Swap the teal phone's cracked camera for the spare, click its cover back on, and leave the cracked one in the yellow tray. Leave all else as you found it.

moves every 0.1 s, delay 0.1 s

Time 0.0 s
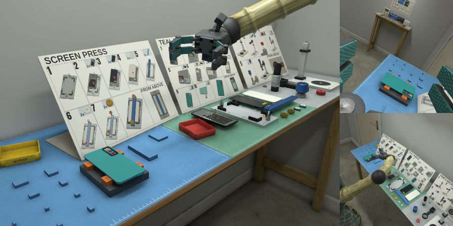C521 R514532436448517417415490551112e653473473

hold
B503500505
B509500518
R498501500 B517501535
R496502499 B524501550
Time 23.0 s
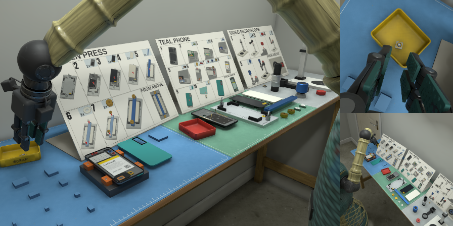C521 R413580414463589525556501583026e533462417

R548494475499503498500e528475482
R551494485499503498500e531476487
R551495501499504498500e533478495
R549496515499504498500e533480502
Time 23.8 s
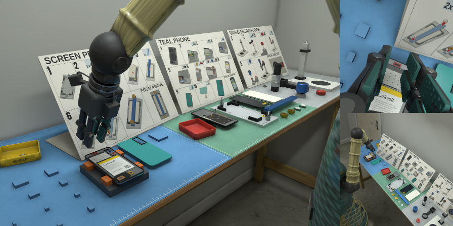C521 R454576414467591527564500577026e559442410

R538497540500506499500
R538498540500508499500
R537498540501510500500
R537498540501511500500e522492501
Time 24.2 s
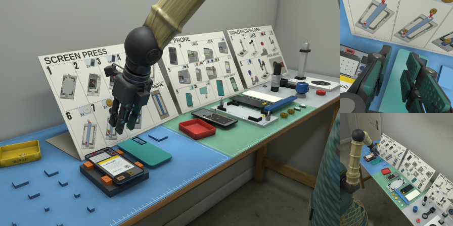C521 R470575431470591529570501571026e572438417

R536497540501510499500e522493503
R536498541500510499500e521494505
R536498541500511500500e521495506
R537497540501511500500e521495506
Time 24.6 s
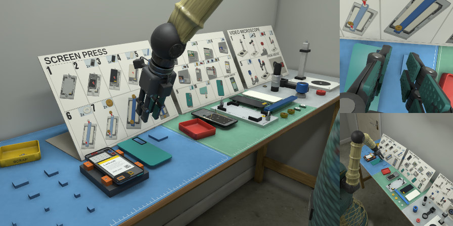C521 R486575449475591533580501560026e582435419

R537497540501511499500e520496506
R536497541501511499500e519497506
R536497541501510499500e518498506
R536498539500510499500e510497495
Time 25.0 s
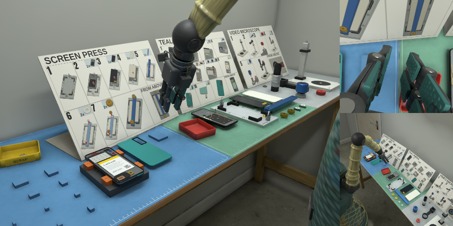C521 R502574467480591537589501546026e592433423

R530498532501509500500e492495470
R522497525502507500500e486496467
R518496521501506499500e489499479
R521498525500506499500e493500488
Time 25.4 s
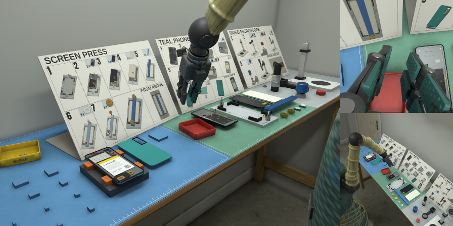C521 R515573481485591539594501535026e593432416

R528498532501508500500e496500494
R534496536501509500500e499500498
R538495538501510499500e500500500
R539494539502511499500e499501500
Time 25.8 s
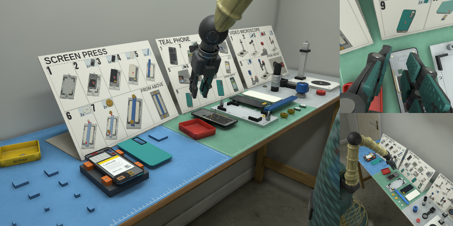C521 R527572494489591540597501524026e592432414

R539492538504511499500e493501494
R539490537507510499500
R539488536509510499500
R540488536510510499500
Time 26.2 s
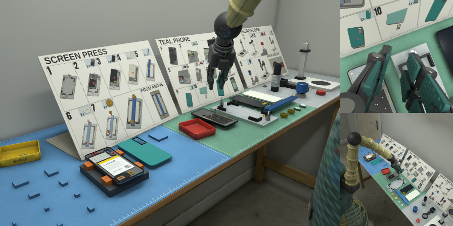C521 R544569511496589546600500509026e591432414

R541487535511510499500
R540486534510510498500
R540485534510510498500
R541485534510510499500
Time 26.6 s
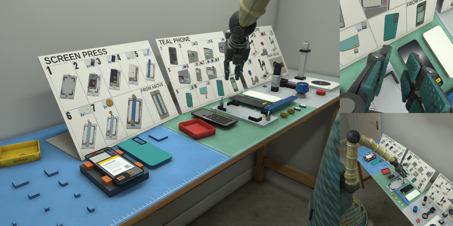C521 R561564526505582557600498494026e583433410

R541485534510510498500
R539486532510510498500
R534488529509508499500
R529489524508507499500
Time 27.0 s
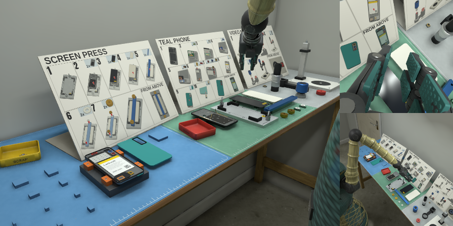C521 R579558541515574566598499480026e571438411

R523492518506506499500
R514494512505504499500
R506497506503502499500
hold
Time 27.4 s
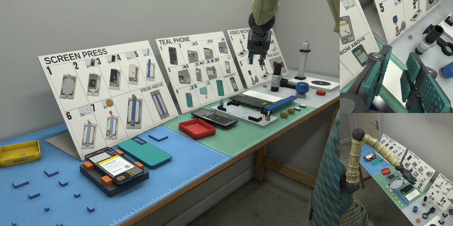C521 R589555549520568571596501472026e562442415

R500499500
hold
hold
R501503505499503500500
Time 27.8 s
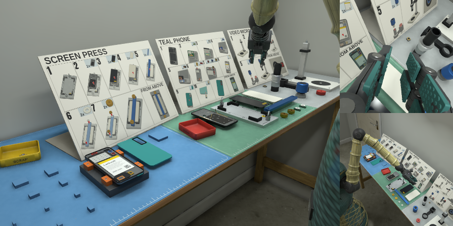C521 R590555550521567571596500471026e560443415

R503505511498506501500
R504509516497509502500
R505511519497511503500e510502529
R506512522496513503500e515502536
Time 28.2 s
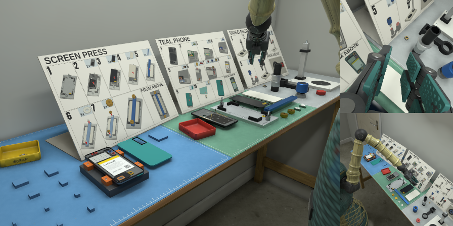C521 R591557554526569567593501463026e561444421

R508513526496515503500e515505541
R508514528495516503500e512509542
R507515527495515503500e516510543
R507514526496515503500e522509543
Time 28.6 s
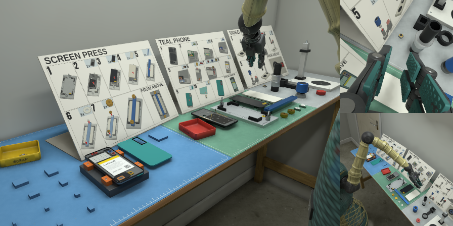C521 R594563565536575556583502444026e568446438

R508513527496516503500e519512543
R510514527496515503500e518516543
R511516528496514503500e525516544
R519519529496513504500e529518544
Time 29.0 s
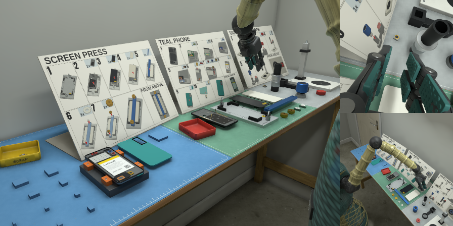C521 R597569577544580541567500426026e576451457

R526521529497511505500
R526521526498508504500
R524517522499506503500e527516529
R520512517499505502500e530512524
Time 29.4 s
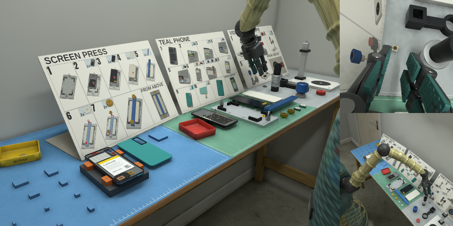C521 R607578589545585528554500416026e588459475

R517510513499504502500e524510518
R511507509e513508512
R506504505500501501500
R502500502
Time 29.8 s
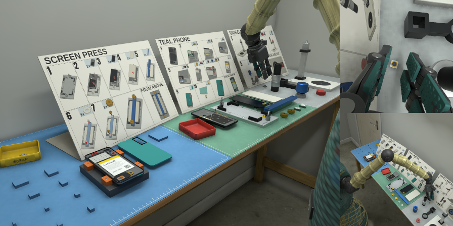C521 R614583596544587524549499413026e598464483

hold
hold
hold
hold
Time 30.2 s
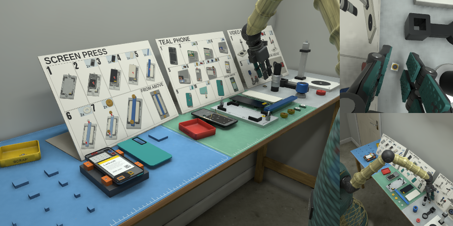C521 R615583597544587524548500412026e599465484

hold
R502503500500500500496
R505505500
R508508501
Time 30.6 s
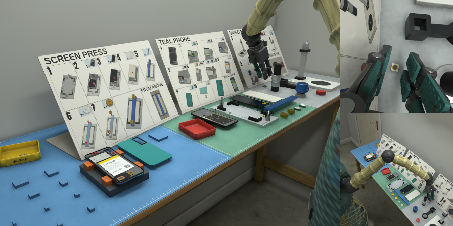C521 R615584597544587524548500412024e599465485

R509510502
R509511503
R509511502
R506510501
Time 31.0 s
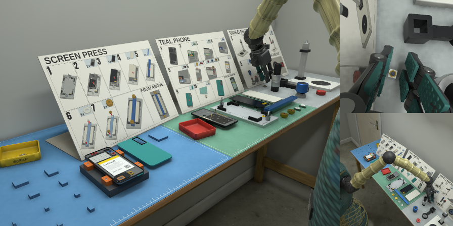C521 R619588598544587524548500412022e601467487

R503508500
R501506500
R501504499
hold
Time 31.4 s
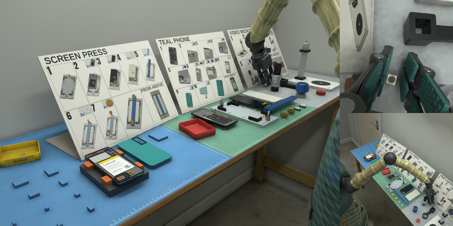C521 R621592599544587524548500412022e601469489

hold
R499499499
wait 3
R500498499
hold
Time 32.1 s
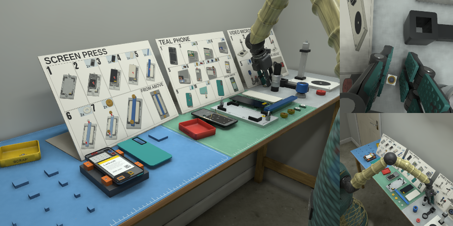C521 R621593598544587524548500412022e601470489

hold
hold
R500499499500500500488
hold
hold
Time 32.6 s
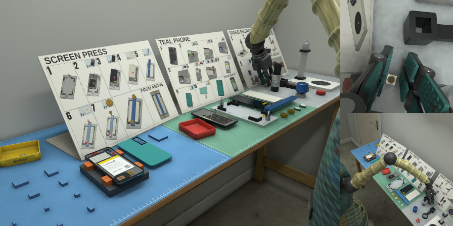C521 R621593598544587524548500412014e601470489

hold
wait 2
R499496500
R499493500
R498490499
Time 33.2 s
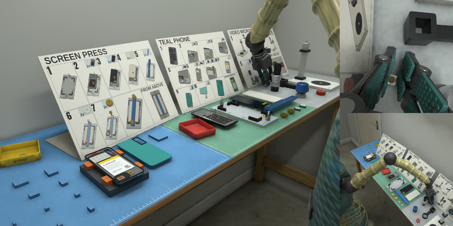C521 R620592599544587524548500412014e601469489

R495487498
R489483495
R483481491
R477478484500498500500
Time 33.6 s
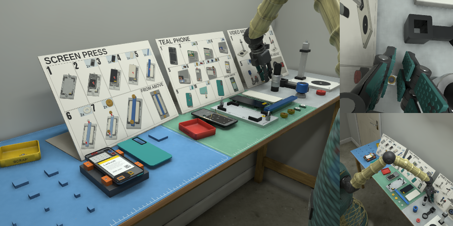C521 R617586597543587524548500412014e601467487

R471477477500496500500e489480476
R466479469499493501500e490477471
R464484463498490502500e495476469
R464487460498488502500e499476468
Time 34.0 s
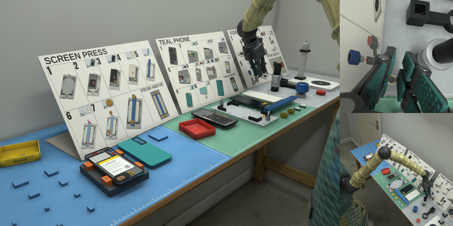C521 R604578587541587527555500417014e597458476

R464491460498487502500
R465495460498486501500
R465496459498484501500
R464496457498484501500
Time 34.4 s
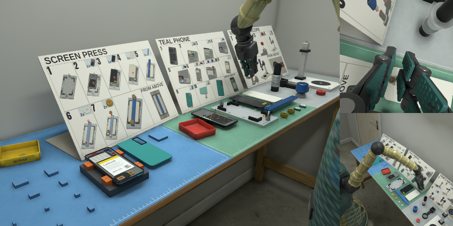C521 R589575569533588533571499430014e595448462

R465497457498484501500
R464498458498483501500
R464498459498483501500e505487474
R465497458498484501500e505488475
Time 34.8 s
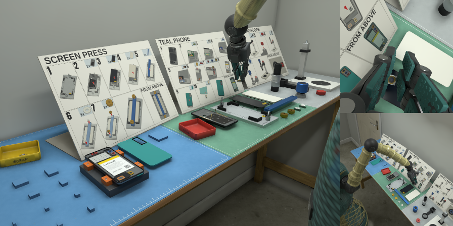C521 R574573551523589539587499450014e597441449

R464497458498484501500e508489477
R464498458498484502500e510491480
R464498458498483501500e511492482
R464498458498483501500e511493485
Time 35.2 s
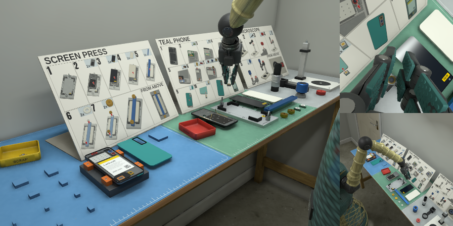C521 R558572532513590541596499472014e598437438

R463499458498484501500e509494487
R463500459498485501500e503495486
R463500460499486501500e496496482
R462501459500488502500e490496479
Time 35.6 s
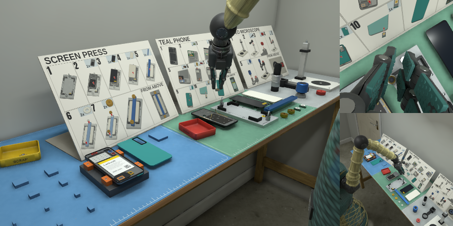C521 R543572514503591542600499495014e599434430

R462501459501489502500
R462502460502490501500
R461503460502490501500
R461503460501490502500
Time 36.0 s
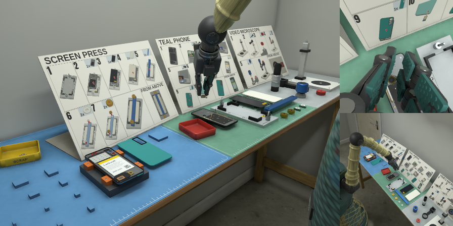C521 R527573497495589544599500511014e592433419

R461503460501490502500
R461503460501490502500
R461503460502490501500e480503474
R461503460502490501500e480504473
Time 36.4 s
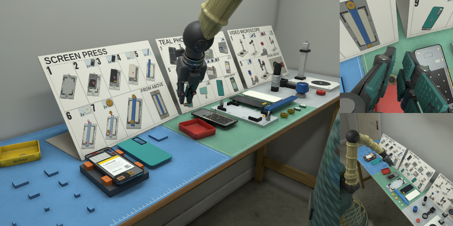C521 R510574479487588545597501526014e583433408

R461503460502490502500e482505475
R461503461501490502500e483505477
R461503460501490501500e486504484
R461503460502490501500e488504490
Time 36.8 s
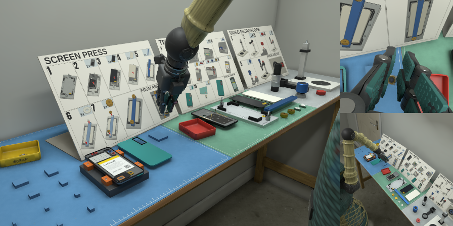C521 R494575462479586546592501540014e574435396

R461503461502489502500
R461503460501489502500e487505493
R461502459502490501500e488505501
R462503461502490501500e488505510
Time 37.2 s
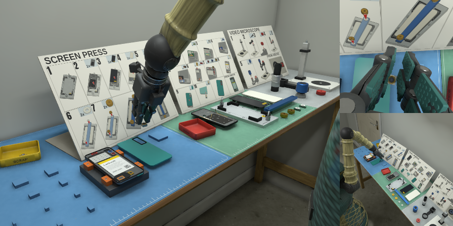C521 R477577444471584545585501553014e568438390

R462504461501490501500e487506518
R465503464501491502500e486506519
R469503468501492502500e486507519
R477505475501494501500e486507511
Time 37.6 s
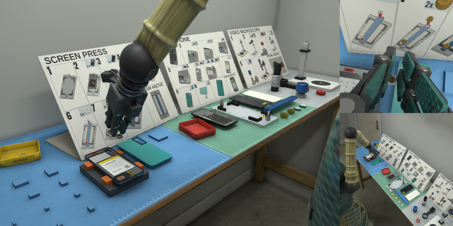C521 R462578428464583543577500564014e562440396

R484507484501496501500e487507507
R492507492500497501500e491505508
R498506498e495503509
R501504500e497502506
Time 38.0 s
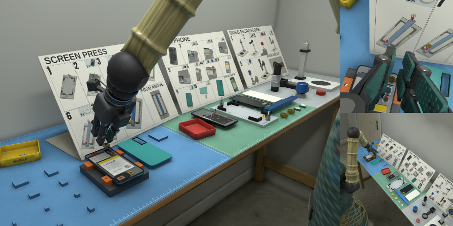C521 R456581422461582542573500568014e557443401

hold
hold
hold
hold
hold
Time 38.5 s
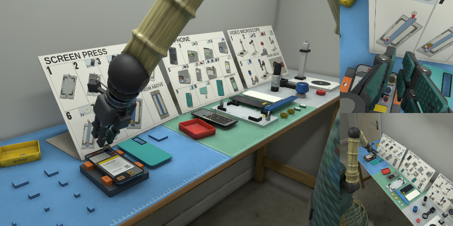C521 R456582422461582542573500568014e556443402

R500500500
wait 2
R500502499503500497500
R499504499505500494500
R498505498505500495500
R499504499
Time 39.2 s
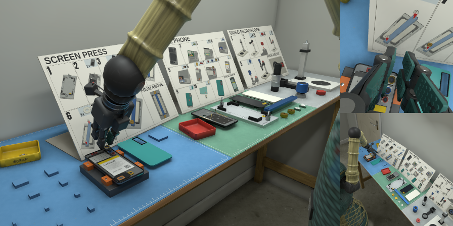C521 R456583422465582545573493568014e554444402

R500502498501500499500
R501501498
R500502500497500500500
R500502501493500501500
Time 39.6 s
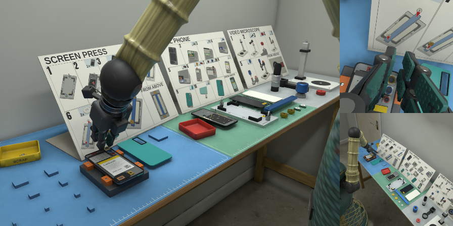C521 R456584421466582546573492568014e553445402

R500502503491500501500
R500502503492500500500
hold
R499501501499500500500
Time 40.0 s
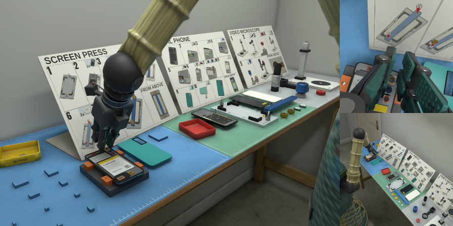C521 R456585422466587537573500569014e555446413

hold
hold
R500500501500500501510
R500500501500500501506
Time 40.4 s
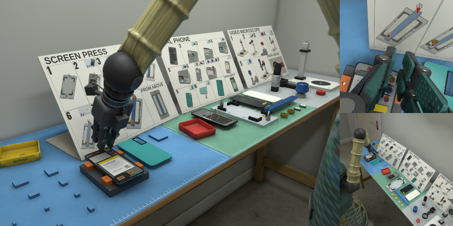C521 R456585422466587536573500569014e555446415

hold
R500500500
hold
hold
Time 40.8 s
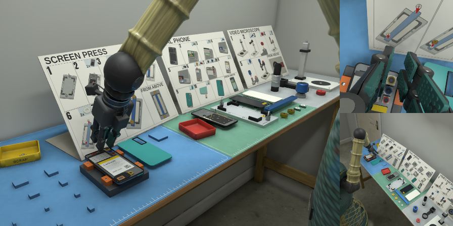C521 R456585422465587536573501569020e555446414

R500498500
R500495500
R500491500
R500489499
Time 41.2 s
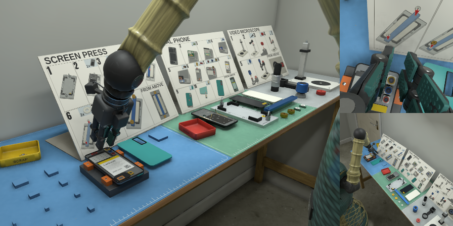C521 R456583422465587536573500569020e555445415

R500491500
R500495500
hold
hold
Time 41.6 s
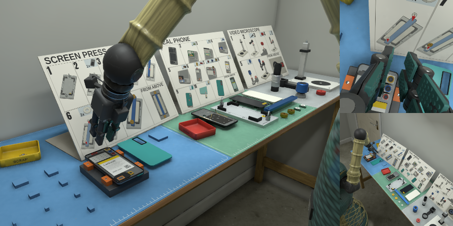C521 R456580422465586536573500569020e558444417

R509500504499501499540
R519500508499500498540
R527499512498500498540
R532499514497500497540
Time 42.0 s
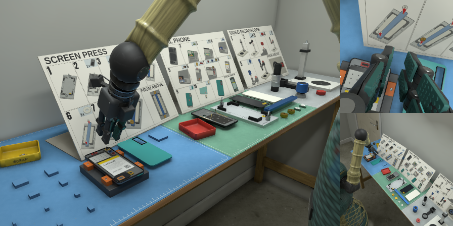C521 R461580425467587535573500569020e561443419

R536499516497500497540
R537501516497500497540e528494521
R528508512498500497536
R516515507
